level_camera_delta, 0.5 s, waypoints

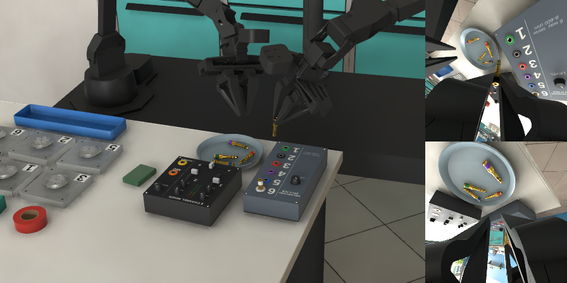R 29 630 1257, 16 76 -63, 84 23 49, 17. L 89 605 1164, -53 84 12, 30 32 -90, 7. Camera 1623, -2 49 87, 100 5 0

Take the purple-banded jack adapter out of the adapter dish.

R477525517521462497501 L508514495463516495493
